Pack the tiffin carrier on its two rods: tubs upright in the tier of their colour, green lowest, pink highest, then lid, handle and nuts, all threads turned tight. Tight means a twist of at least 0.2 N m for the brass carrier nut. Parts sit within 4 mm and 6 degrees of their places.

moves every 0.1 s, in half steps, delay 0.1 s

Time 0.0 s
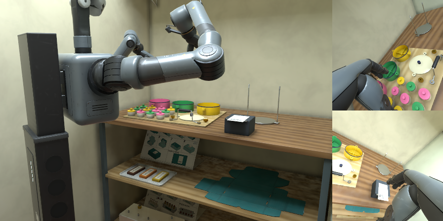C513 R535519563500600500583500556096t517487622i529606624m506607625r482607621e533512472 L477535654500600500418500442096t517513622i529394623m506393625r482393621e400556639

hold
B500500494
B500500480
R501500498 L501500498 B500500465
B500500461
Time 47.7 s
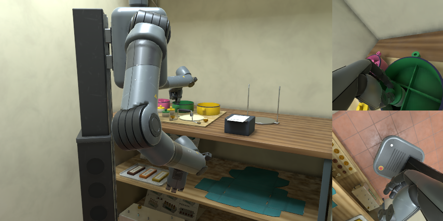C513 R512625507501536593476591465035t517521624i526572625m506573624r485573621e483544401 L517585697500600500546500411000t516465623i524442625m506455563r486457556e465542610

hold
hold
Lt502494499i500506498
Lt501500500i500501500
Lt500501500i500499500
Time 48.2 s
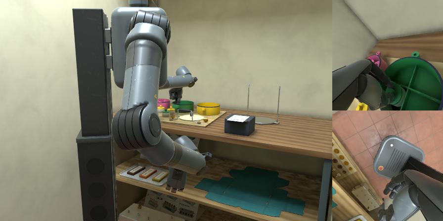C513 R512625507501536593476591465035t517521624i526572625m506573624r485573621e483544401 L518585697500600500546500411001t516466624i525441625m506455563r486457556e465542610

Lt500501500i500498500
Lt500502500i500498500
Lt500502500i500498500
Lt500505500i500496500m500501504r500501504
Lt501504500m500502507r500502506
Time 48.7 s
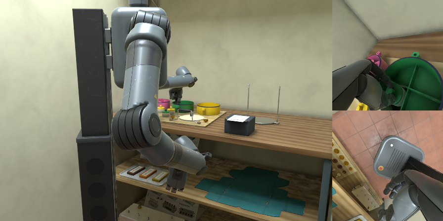C513 R512625507501536593476591465035t517521624i526572625m506573624r485573621e483544401 L518585697500600500546500411005t516468624i525438625m506455564r486458556e465542610

Lm500502507r500502508
Lm500500506
Lm500499505r500500504
hold
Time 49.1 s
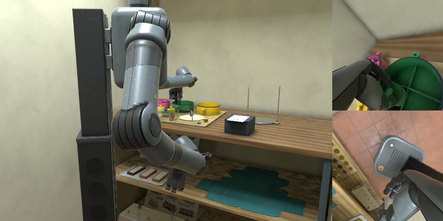C513 R512625507501536593476591465035t517521624i526572625m506573624r485573621e483544401 L518585698500600500546500411009t516472624i525436625m506457572r487460565e465542610

L500486500m500500502
L498464499r500500501e494488508
L490454483500498500500e480492501
L477458455e461506486
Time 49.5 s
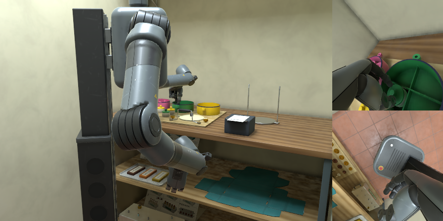C513 R512625507501536593476591465035t517521624i526572625m506573624r485573621e483544402 L517579696500600500546500411010t516472624i525435625m506456575r487460566e463541611

L464474432499498502500
L457488420499498502500
L455498416498496499500
L456502415
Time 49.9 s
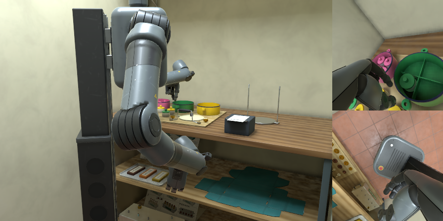C513 R512625507501536593476591465035t517521624i526572625m506573624r485573621e483544402 L509575682500600501547500412010t516472624i525435625m506456575r487460567e451545601

L458508416499496502500e445510446
L459516421
L468528440
L482540466
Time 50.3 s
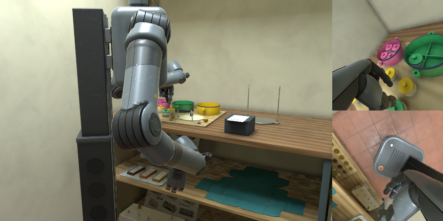C513 R512625507501536593476591465035t517521624i526572625m506573624r485573621e483544402 L501578665500600501549501413010t516472624i525435625m506456575r487460567e440547589

L495538487
hold
L500506500
hold
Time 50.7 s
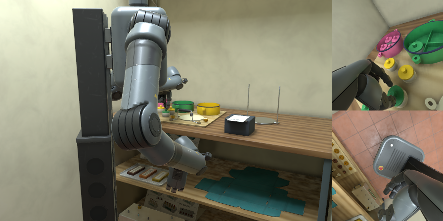C513 R512625507501536593476591465035t517521624i526572625m506573624r485573621e483544402 L499583662500600500549500413010t516472624i525435625m506456575r487460567e439548587

hold
L497514501498498499500t500494500i499506500
L496526499
L497518498t500494500i499507500
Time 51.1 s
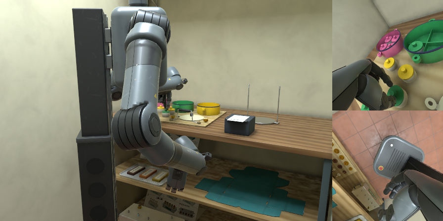C513 R512625507501536593476591465035t517521624i526572625m506573624r485573621e483544402 L499586662500600499550499413006t516469624i525438626m506456575r487460567e439548586

L498504499t500494500i499507500
L498502499500500500500t501498499i500504499
L500500500t501495498i500506497m500500499
L500480500t501491497i499509496m500500497r500500497
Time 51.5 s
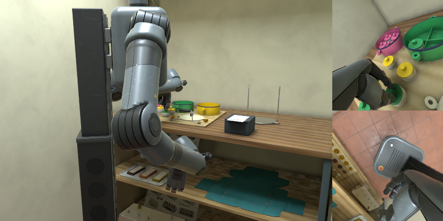C513 R512625507501536593476591465035t517521624i526572625m506573624r485573621e483544402 L499586662500600500550500413002t516467624i524442626m506456575r487460567e439548586

L500452500t502487496i499511495e497492515
L502426504m500500497r500500497e500490524
L508418513i499511496m500500497r500500497e514490533
L531440536500502500500t502491498i499509497m500500497r500500497
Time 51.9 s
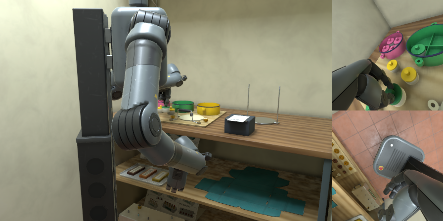C513 R512625507501536593476591465035t517521624i526572625m506573624r485573621e483544402 L499575662500600500550500413000t515466623i524443625m506456571r487460563e439546590

L552472559t502492498i499508497m500500497r500500497
L564490573t502495499i499505498m500500497r500500497
L566498574500502500500i500506498m500500497r500499498
L564500573t503493499i500507498e566480557
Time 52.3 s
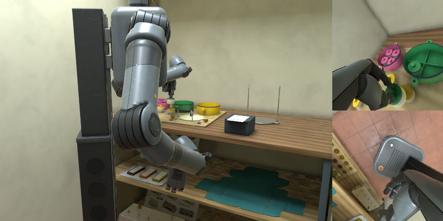C513 R512625507501536593476591465035t517521624i526572625m506573624r485573621e483544402 L510569675500600499549499413000t516466624i524442625m506456567r487460559e454545603

L563498571503502499500t502492498i499509497m500499498r500499499
L564498573503502499500t502491498i499510497m500499498r500499499
L565500571t502490497i499511496r500499498
L560502568503504499500t503489497i499512496
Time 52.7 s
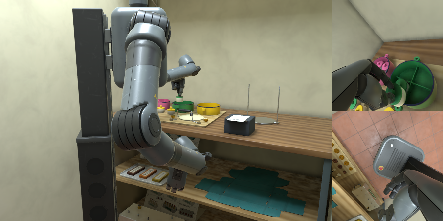C513 R512625507501536593476591465035t517521624i526572625m506573624r485573621e483544401 L524569691500600499548499412000t516466624i524442625m506455565r487458558e470539614

L553502560m500500499
L538500543
L524498526
L511500512
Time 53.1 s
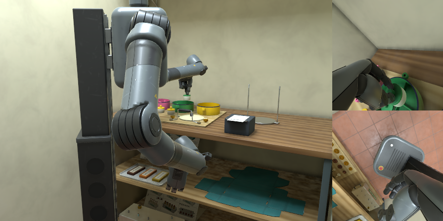C513 R512625507501536593476591465035t517521624i526572625m506573624r485573621e483544401 L534569703500600499547500412000t516466624i524443625m506455564r486458557e482533618

Lt502491497i499509496
Lt502494498i499506498
Lt502495498i499505498m500500502r500500501
Lr500500502
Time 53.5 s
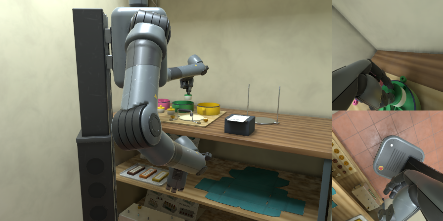C513 R512625507501536593476591465035t517521624i526572625m506573624r485573621e483544402 L535569704500600500547500411001t516466624i524442625m506455564r486458557e482533618

Lm500501503r500501502
L501500498t502494499r500501502
hold
hold
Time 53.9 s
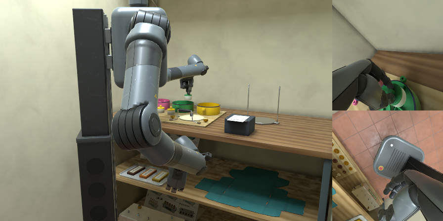C513 R512625507501536593476591465035t517521624i526572625m506573624r485573621e483544402 L535569704500600500547500411001t516467624i524442625m506456567r487459559e482533618

hold
L501522498
L502546497
L502562497
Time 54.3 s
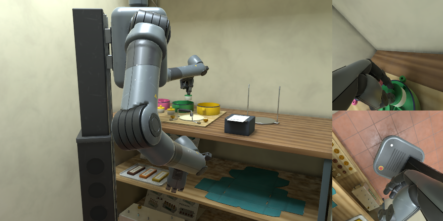C513 R512625507501536593476591465035t517521624i526572625m506573624r485573621e483544402 L535573704500600500547500411001t516466624i524442625m506456567r487459560e482535617

L504562498
L503550499500500500500e505504496
L501532498t502493498i500507498
L498514499t502492498i499508497
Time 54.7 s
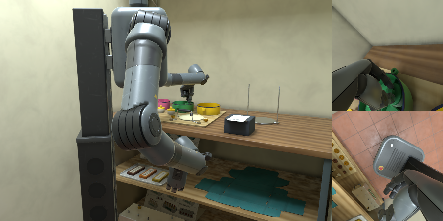C513 R512625507501536593476591465035t517521624i526572625m506573624r485573621e483544402 L536584703500600500547500411001t516466624i524442625m506456567r487459560e484536616

Lt502493498i500507498m500499499r500499499
Lt502494498i500506498
Lm500500501r500500501
Lt501496499i500504499m500500501r500500501
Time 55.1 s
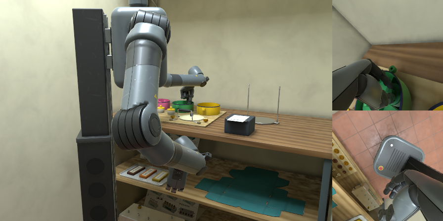C513 R512625507501536593476591465035t517521624i526572625m506573624r485573621e483544402 L536586703500600500546500411001t516466624i524442625m506455566r487458559e484536616

Lt500498500i500501500
Lt500501500i500499500m500500499r500500499
Lt500501500i500499500
L500500500t500502500i500498500
Lt500502500i500497500
Lt501505500i501493500m500500501r500500501
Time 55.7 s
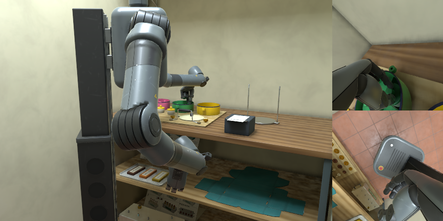C513 R512625507501536593476591465035t517521624i526572625m506573624r485573621e483544402 L536586703500600500546500411005t516469624i525439625m506456566r487458559e484536616

Lt501503500i501493500m500500505r500501504
Lm500500506r500501505
Li500499500m500500506r500501505
L500494500i500501500m500500504r500501504
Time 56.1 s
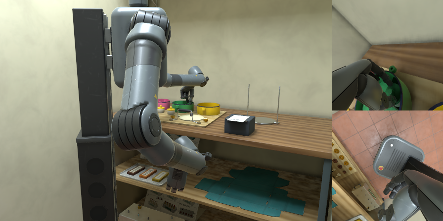C513 R512625507501536593476591465035t517521624i526572625m506573624r485573621e483544402 L536586703500600500546500411011t517472624i525434625m506456572r487459564e484536616

L500474500
L493454496
L471454475500504500500
L442468454500506500500
